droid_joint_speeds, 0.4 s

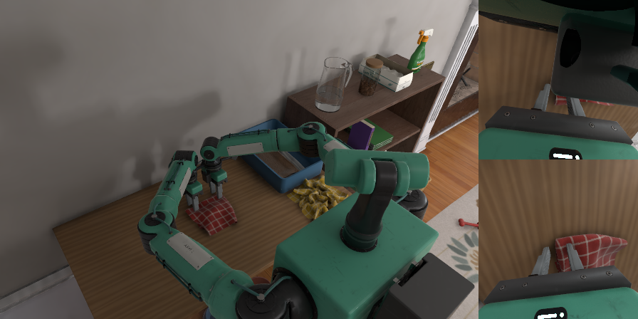R joints 85 13 -104 59 100 -80 -46, 698 -82 26, -16 0 -99, -99 -1 16, 34. L joints 78 7 -89 53 87 -88 -44, 699 28 26, -15 0 -99, -99 0 15, 34. Torso joints 657. Base. Camera -177 554 1158, 57 -49 -66, -62 -78 4

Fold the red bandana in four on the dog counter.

[-0.01, 0.00, 0.00, -0.01, -0.01, 0.01, 0.00, 0.69, -0.01, -0.01, 0.00, -0.01, -0.01, 0.01, -0.01, 0.69, 0.000, 0.000, 0.000, 0.000]
